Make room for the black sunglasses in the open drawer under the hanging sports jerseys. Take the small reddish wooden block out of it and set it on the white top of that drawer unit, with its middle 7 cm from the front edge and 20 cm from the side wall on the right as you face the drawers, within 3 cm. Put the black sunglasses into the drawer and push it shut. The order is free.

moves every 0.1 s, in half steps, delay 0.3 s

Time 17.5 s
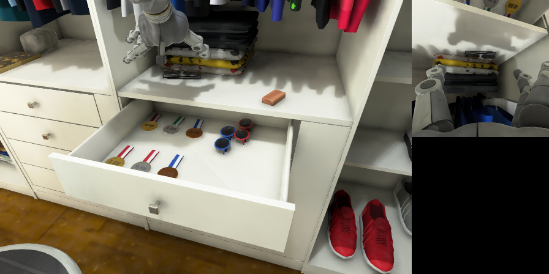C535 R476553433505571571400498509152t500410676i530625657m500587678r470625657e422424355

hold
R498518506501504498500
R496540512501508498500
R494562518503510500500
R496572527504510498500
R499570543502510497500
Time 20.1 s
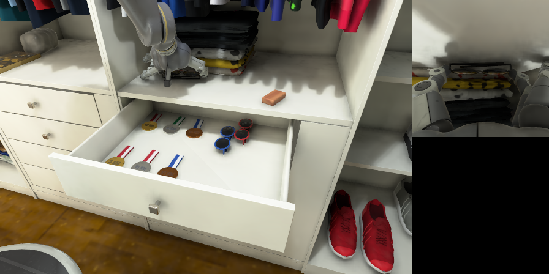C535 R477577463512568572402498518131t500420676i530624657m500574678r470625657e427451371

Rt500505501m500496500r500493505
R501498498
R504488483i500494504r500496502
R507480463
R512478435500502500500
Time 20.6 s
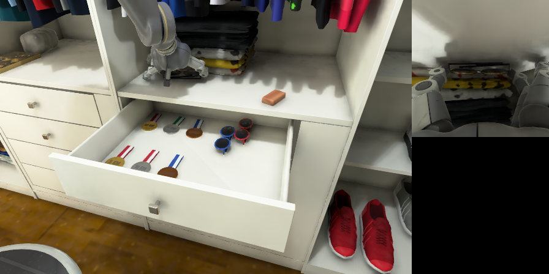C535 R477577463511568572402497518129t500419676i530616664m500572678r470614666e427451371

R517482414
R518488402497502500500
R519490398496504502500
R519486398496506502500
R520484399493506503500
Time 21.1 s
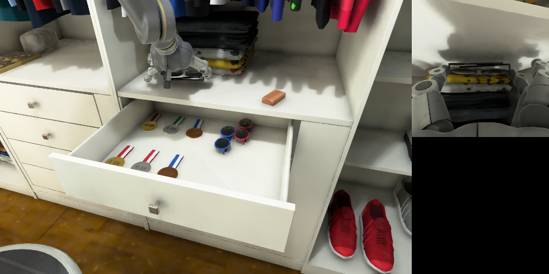C535 R480573447513569572402498519129t500420676i530611667m500572678r470610667e428444363

R523488401490508503500
R527496404488512504500
R535516409488514504500
R542536420488514504500e514518483
R549558432489512505500
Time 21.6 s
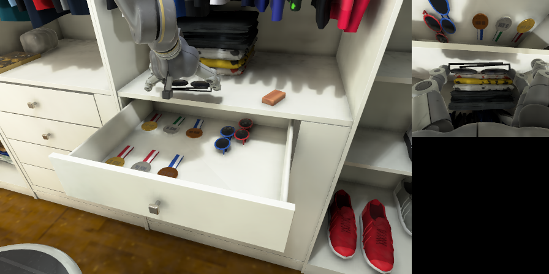C535 R486569419516573566404497527129t500420676i530611667m500572678r470610667e429435351

R549568442490510503500
R544578448492506501500
R544580452494506501500
R540580457497506500500
R535574464496504499500
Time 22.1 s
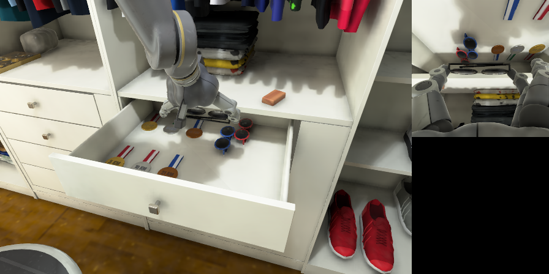C535 R498583399520580557407497537129t500420676i530611667m500572678r470610667e433442348

R525558476
R514540488
R506520495
hold
hold
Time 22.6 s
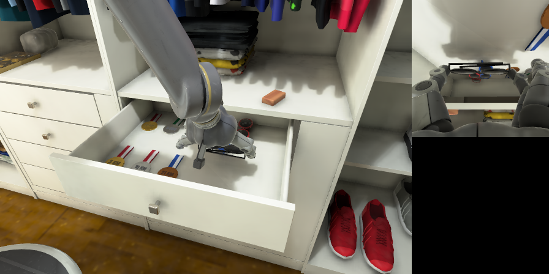C535 R507601390520582554408497540129t500420676i530611667m500572678r470610667e439462346

hold
R500514500
R500526500
R500528500
R500522500
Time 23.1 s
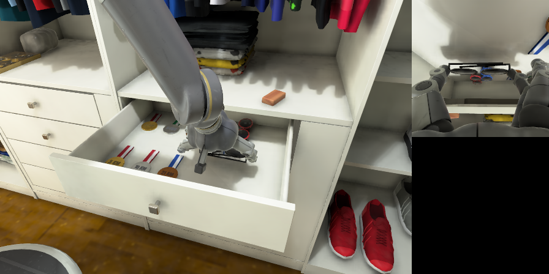C535 R508604389521582553408498540129t500420676i530611667m500572678r470610667e439464346

R500518500
R500516500t500502500m500496500
Rt500501500m500499500
Rt500499500m500501500
Rt500498500m500502500
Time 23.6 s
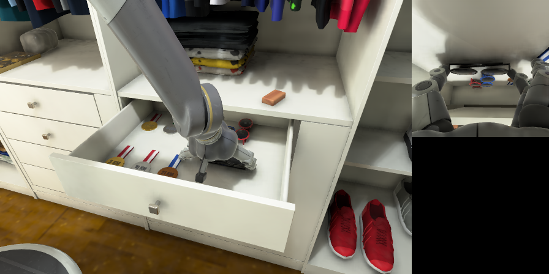C535 R508611389521582553408498540129t500420676i530611667m500572678r470610667e440471346

Rt500496500m500503500
Rt500495500m500504500
Rt500494500i500506496m500510500r500507496
R500502500t500498500i500507495r500509494
Ri500509494r500510493
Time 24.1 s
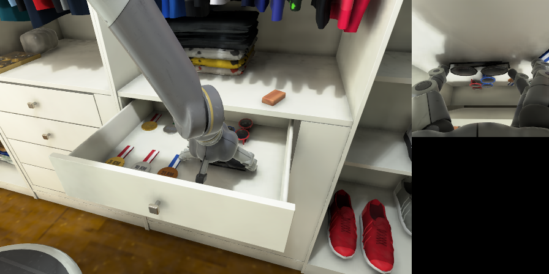C535 R508611389521582553408497540135t500417676i530611667m500575678r470610667e440472346

Ri500510492r500507494
Ri500507494r500506495
hold
hold
R498478499
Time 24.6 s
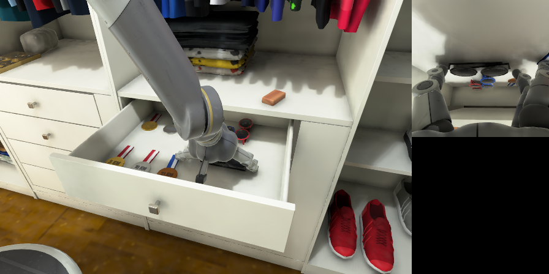C535 R508612389521582553408498540147t500414676i530623659m500584678r470622660e440472346

R495454494
R485434480494498501500
R472428460490494503500
R462432446490492503500e486414485
R455442432490492503500
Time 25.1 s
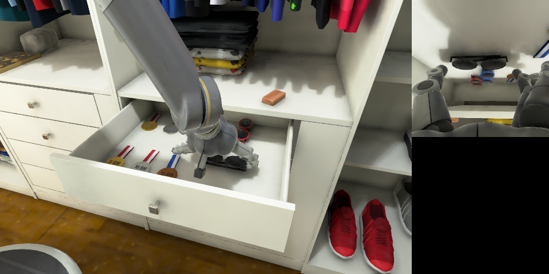C535 R507605388521582553408498540148t500413676i530625657m500584678r470625657e439467346

R454448423492492504500
R455452422493494503500
R454456420493494503500
R454458416495496504500
R454464416495496504500
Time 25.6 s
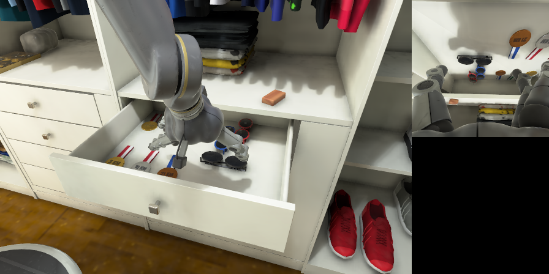C535 R496588371517587547406500534148t500413676i530625657m500584678r470625657e436444341

R453470415496496502500e482458456
R448482414495496504500e486468454
R448500414493494503500
R453528432490492503500
R458556453489492505500
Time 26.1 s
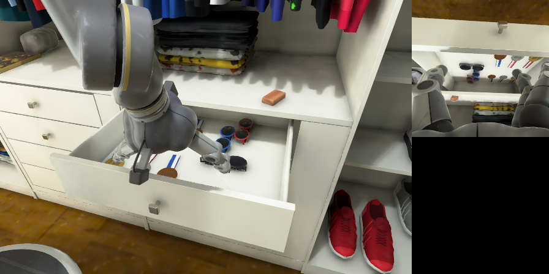C535 R483578348514589543405500531148t500413676i530625657m500584678r470625657e430430331

R467574477488492504500
R480578493489492502500
R489564505492494501500
R497542508
R498520506497500500500
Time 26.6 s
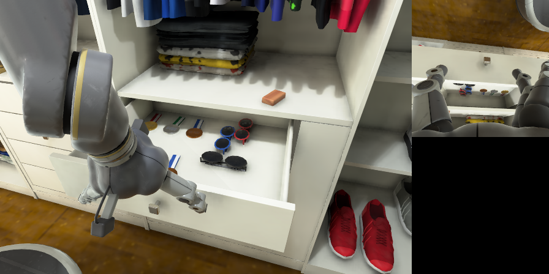C535 R472591335509593536403500524148t500413676i530625657m500584678r470625657e432433325

hold
hold
hold
R507500515
R511500533503500500500e501504508
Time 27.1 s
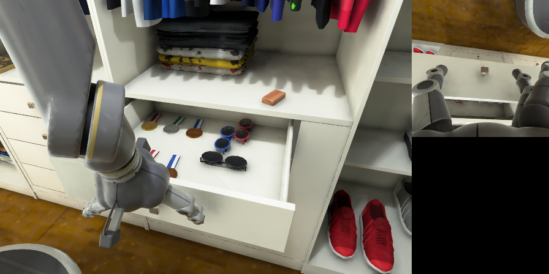C535 R471599336508594533403500523148t500413676i530625657m500584678r470625657e436441327

R514500546506500499500e501504508
R517500552506500499500e501506516
R527498583508500499500
R536500609510500497500
R536500622511500498500t500498499
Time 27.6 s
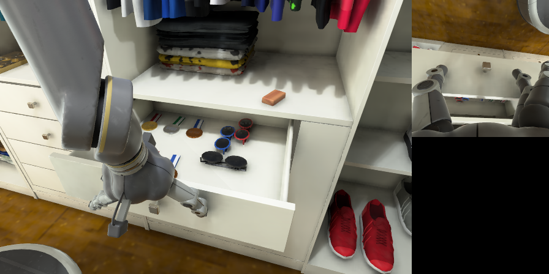C535 R473599340508594534403500523147t500414676i530625657m500584678r470625656e436441328

R537498620511500498500r500498502
R537498620511500498500t500498499r500498502
R537498617511500498500r500498502e500524542
R537498617511500498500
R537496617512500496500t500498500r500499501
